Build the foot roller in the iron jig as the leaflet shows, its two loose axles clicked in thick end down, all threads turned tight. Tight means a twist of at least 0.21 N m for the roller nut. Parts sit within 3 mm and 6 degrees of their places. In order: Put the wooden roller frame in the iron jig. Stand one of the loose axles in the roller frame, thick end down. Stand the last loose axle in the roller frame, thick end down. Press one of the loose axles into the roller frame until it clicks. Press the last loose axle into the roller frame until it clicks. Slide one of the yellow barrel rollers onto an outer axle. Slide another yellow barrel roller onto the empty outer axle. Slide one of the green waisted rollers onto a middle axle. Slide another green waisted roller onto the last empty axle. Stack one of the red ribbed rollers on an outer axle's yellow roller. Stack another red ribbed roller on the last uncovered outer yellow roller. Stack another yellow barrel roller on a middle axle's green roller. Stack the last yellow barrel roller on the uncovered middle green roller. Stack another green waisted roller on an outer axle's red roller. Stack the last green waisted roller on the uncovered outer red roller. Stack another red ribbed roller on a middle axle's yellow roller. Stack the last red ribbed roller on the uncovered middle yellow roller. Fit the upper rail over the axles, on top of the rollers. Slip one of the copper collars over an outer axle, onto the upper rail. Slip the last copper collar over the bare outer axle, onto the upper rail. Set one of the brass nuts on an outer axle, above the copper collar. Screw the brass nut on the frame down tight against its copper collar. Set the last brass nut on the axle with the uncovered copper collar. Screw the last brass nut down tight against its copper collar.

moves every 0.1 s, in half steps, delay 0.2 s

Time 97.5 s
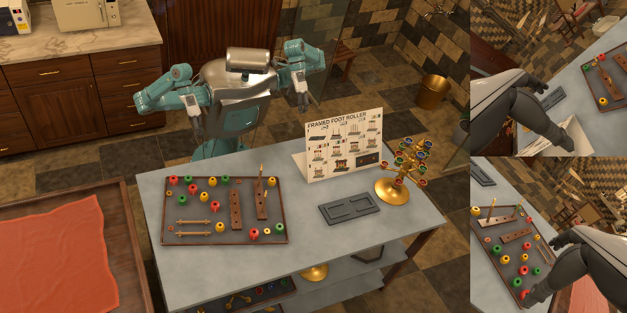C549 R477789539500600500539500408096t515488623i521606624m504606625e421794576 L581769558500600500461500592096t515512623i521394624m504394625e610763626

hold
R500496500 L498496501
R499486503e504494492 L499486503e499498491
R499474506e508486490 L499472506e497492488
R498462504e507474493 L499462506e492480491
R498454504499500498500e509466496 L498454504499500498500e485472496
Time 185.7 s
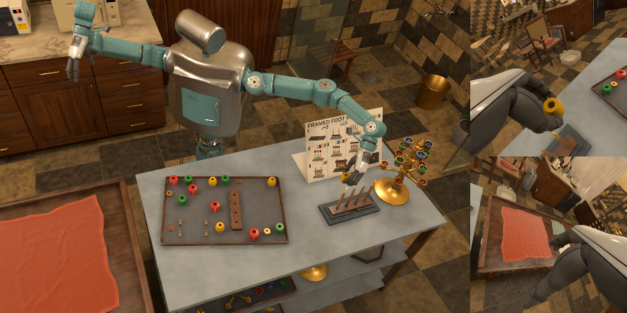C549 R368743561500600500465500406096t515488623i521606624m504606625e359753622 L637807489466594498493500600031t515477624i524432625m507431625e614764573

L504530502
hold
hold
hold
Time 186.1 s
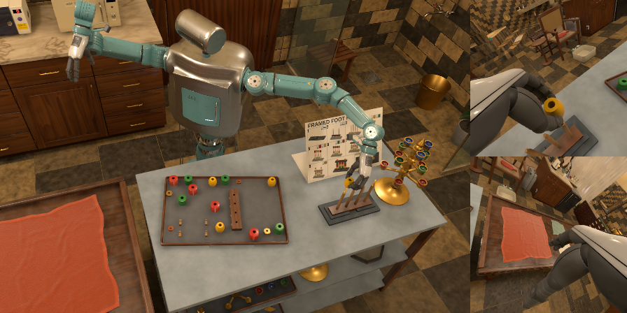C549 R368743560500600500465500406096t515488623i521606624m504606625e359753622 L640814490466594496487500599031t516477624i524432625m507432625e615765575

L499512498498500501500
L500528500499500503500
L500538500
L500544500
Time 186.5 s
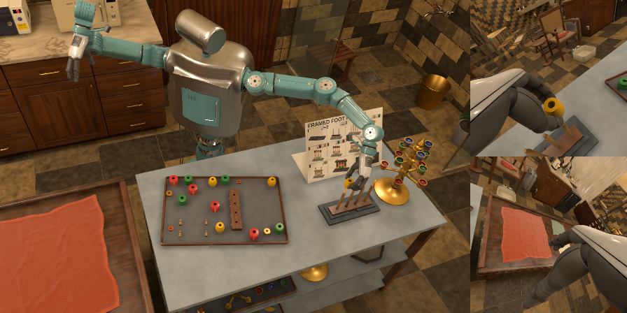C549 R368743561500600500465500406096t515488623i521606624m504606625e359753622 L639816490465594495487500599031t516477624i524432625m507432625e615766574

L500562500
L500580500
L500588500
L500586500
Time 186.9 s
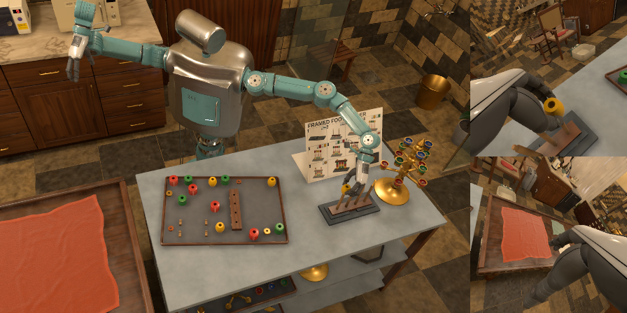C549 R368743561500600500465500406096t515488623i521606624m504606625e359753622 L639829490465593495487500599031t516477624i524432625m507432625e615770572

L500568500
L501546502500498500500
L501526502
L499510498500500500500
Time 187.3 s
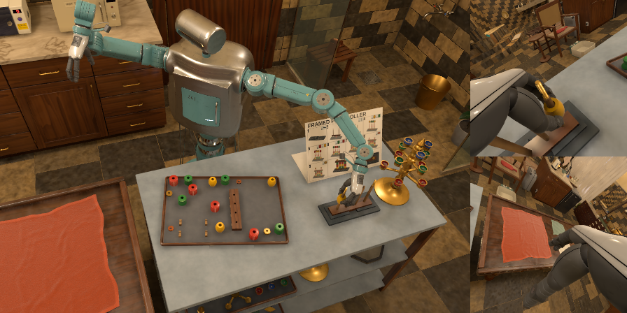C549 R368743560500600500465500406096t515488623i521606624m504606625e359753622 L640844490465593495486500599031t516478624i524432625m507432625e613776568

hold
hold
L498486501502500492500t502483496i499509498m499507498
L497474502504500481500t501486497i499508498m500506499
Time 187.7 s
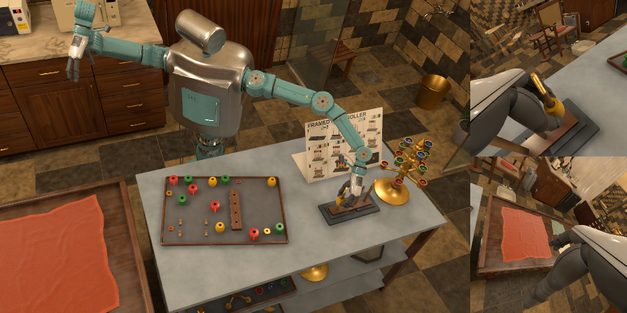C549 R368743561500600500465500406096t515488623i521606624m504606625e359753622 L639846490465593495486500599031t516478624i524432625m507432625e613777568

L496470501504500471500t501489498i499506498m500504499e513470544
L494478499504500463500t501490498e511474538
L493486497505500461500t501492499i499505499m500503499e506472527
L493494500507500459500e501466516
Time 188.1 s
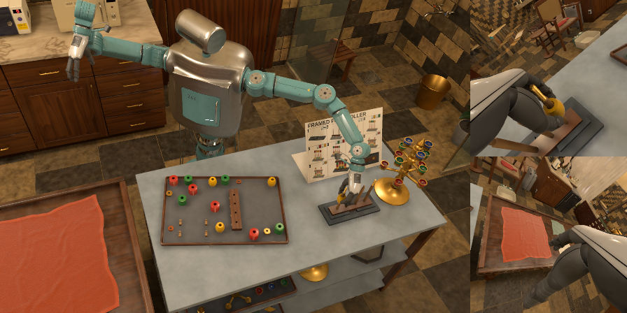C549 R368743561500600500465500406096t515488623i521606624m504606625e359752623 L639840490487599499486500599031t516478624i524432625m506431625e616771576

L493498500505500458500t500493499i499504499
L493500500505502458500t500494499m500502499
L492504498505502461500
L493508497505500461500
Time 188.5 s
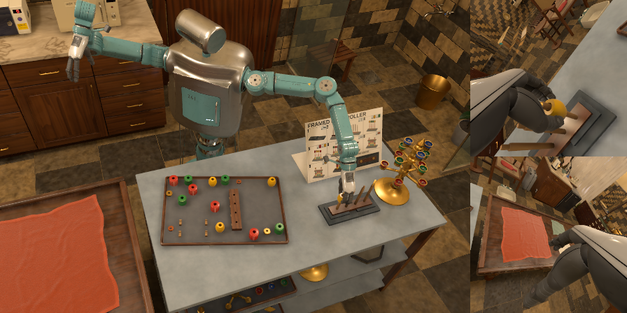C549 R368743561500600500465500406096t515488623i521606624m504606625e359752623 L639840490518598503487500599032t516478625i523431625m506431625e616764578

L494512499507500459500
L494516499505500461500
L496526498503500464500t500495499
L497536499503500472500i500504500m500501500
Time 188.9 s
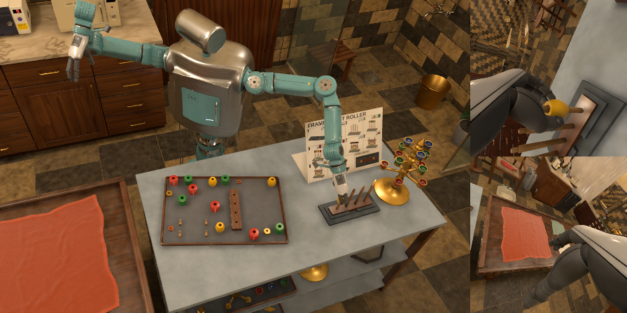C549 R368743561500600500465500406096t515488623i521606624m504606625e359752623 L638843490545589506487500599032t516478625i523432625m506432625e615764575

L499548498503500483500
L500554500
L501550502
L501540502
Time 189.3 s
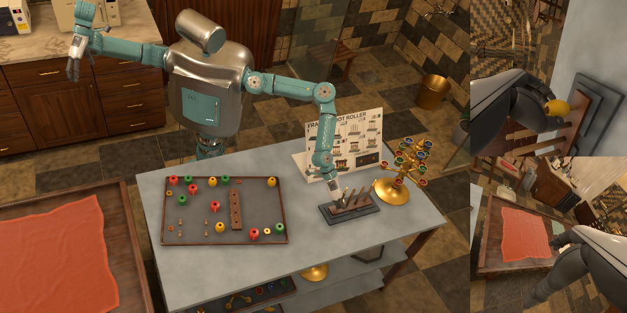C549 R368743561500600500465500406096t515488623i521606624m504606625e359752623 L638851490554584508486500599032t516478624i524432626m506431625e614769570

L500522500
L500508500
hold
L500506500500500500500
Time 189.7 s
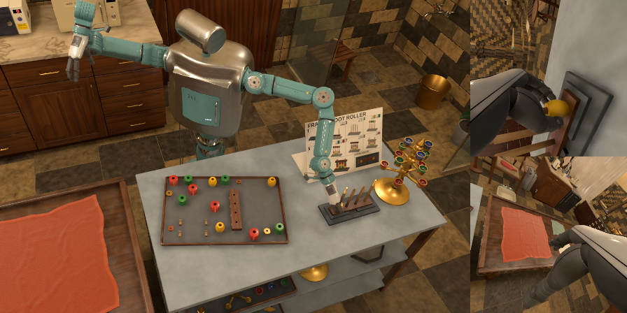C549 R368743561500600500465500406096t515488623i521606624m504606625e359752623 L638856490554584507486500599032t515479624i524432626m506431625e614772569

hold
hold
L502502499t501496499i500502499
Lt500499500i500501500m500501500
Lt500501500i500499500m500499500
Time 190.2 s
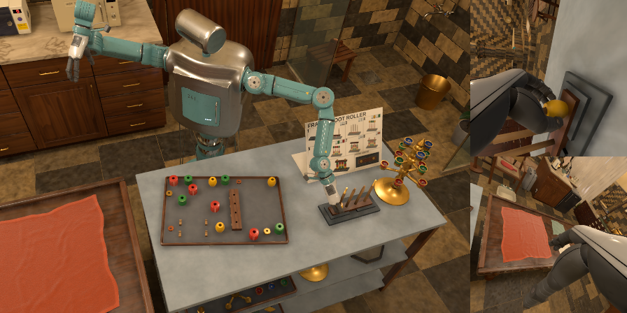C549 R368743561500600500465500406096t515488623i521606624m504606625e359752623 L638856490554584507486500599032t515479624i524432626m506431625e614772568

L500500500t500501500i500498500m500498500
L500498500t500502500i500498500m500497500
L500492500t500502500i500497500m500497500
L500474500t500505500i500493500m500493500
L500452500t501510500i500487500m500489500
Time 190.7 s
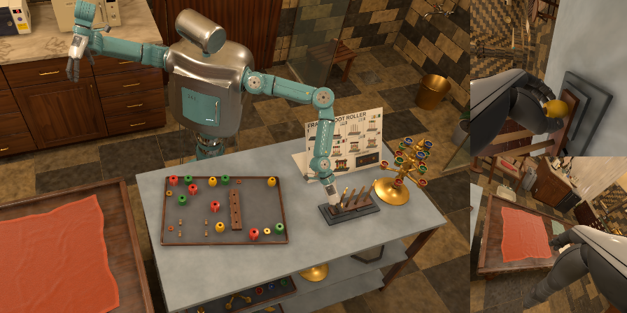C549 R368743561500600500465500406096t515488623i521606624m504606625e359752623 L638856490554584508486500599037t514481624i524430626m506429625e614772569

L500418500t501508500m500489500
L500390500m500493500
L501374502t500501500
L494378502501502502500e503464537
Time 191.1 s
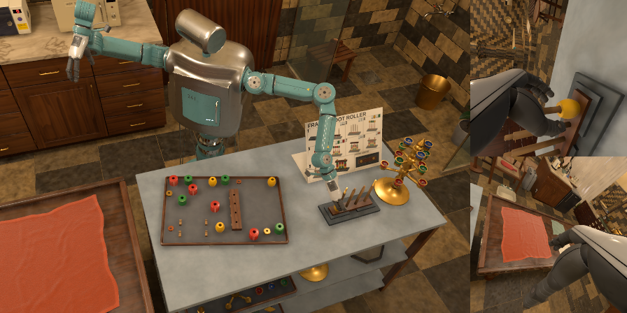C549 R368743560500600500465500406096t515488623i521606624m504606625e359752623 L638840490554584507486500599057t515490624i524417626m506417625e615764574

L466406503500514507500
L431444505500528514500
L403482507500540522500
L386512509502548528500
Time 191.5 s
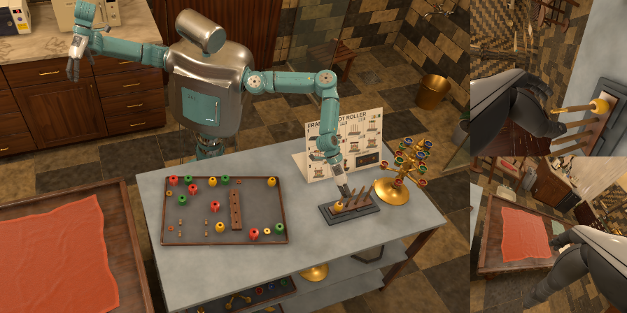C549 R368743561500600500465500406096t515488623i521606624m504606625e359752623 L631820490550587502497500600058t515490624i524417626m506417625e615756583

L380528511506552530500
L381530510507552529500
L380530508511552527500e504522488
L379530509513552527500
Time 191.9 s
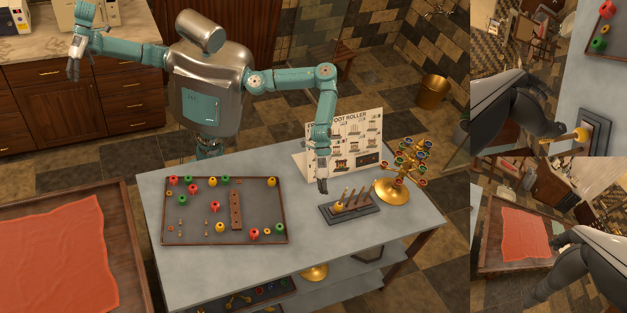C549 R368743561500600500465500406096t515488623i521606624m504606625e359752623 L608823492533594491529499596058t515490624i524417626m506417625e615754586

L378530512515552526500
L379530516517552525500
L378530519520552523500
L379528521522552519500
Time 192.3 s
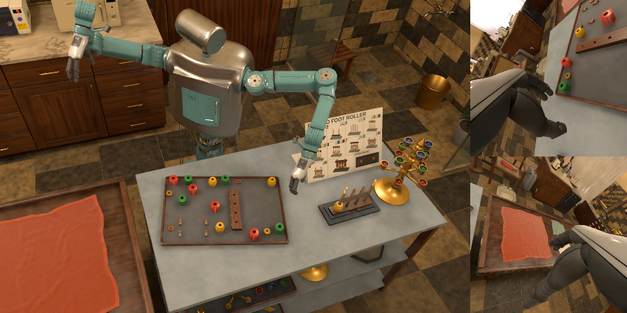C549 R368743561500600500465500406096t515488623i521606624m504606625e359752622 L582829494511599492563500578058t515490624i524417626m506417625e616762579

L380528525524552518500
L380530530526552517500
L382530533525552512500
L382528536526552509500
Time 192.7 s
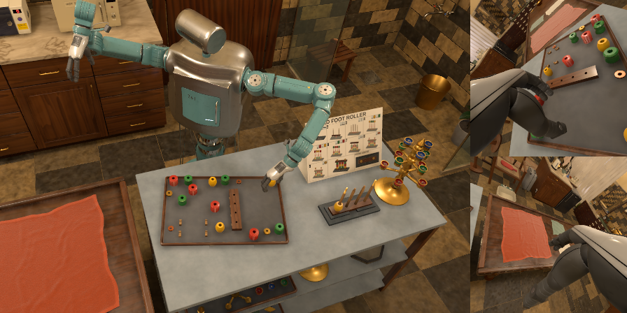C549 R368743561500600500465500406096t515488623i521606624m504606625e359752622 L555835500497600507588500548058t515490624i524417626m506417625e612774564

L383528537529552507500
L382530540529550504500e422564412
L382530543527550501500e406558414
L381528546528550498500e391556419
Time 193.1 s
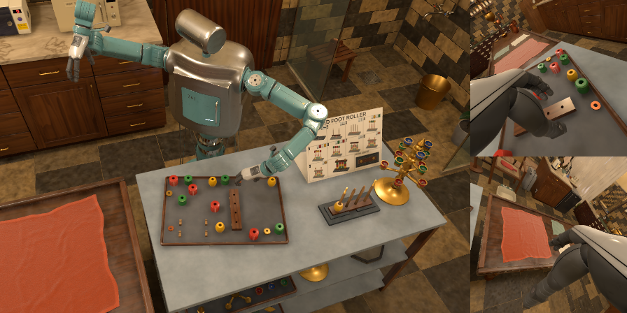C549 R368743561500600500465500406096t515488623i521606624m504606625e359752623 L530841509497596529599500511058t515490624i524417626m506417625e599789546

L381530546527550497500e373554426
L389532543524548496500e368546439
L423538530517532496500
L460538515508516497500
